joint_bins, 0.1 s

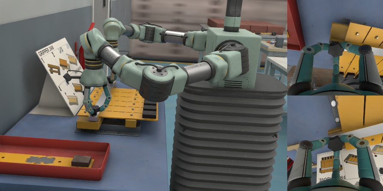R joints 91 28 -81 89 -132 122 154, 544 -136 105, 0 0 -100, 71 71 1, 34, tips 0 -25 145, 26 9 146, -17 15 145. L joints 79 45 -63 90 137 -141 -133, 537 304 104, -1 0 -100, 65 -76 0, 34, tips 0 27 145, 17 -14 145, -24 -9 145. Torso joints 288. Base. Camera 315 1422 516, 4 -95 -30, -100 -6 5

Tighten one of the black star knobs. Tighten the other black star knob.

128 128 128 128 128 128 128 33 128 128 128 128 128 128 128 128 128 128 128 128 128 128 128 128 33 128 128 128 129 129 128 128 128 128 128 128 128 128
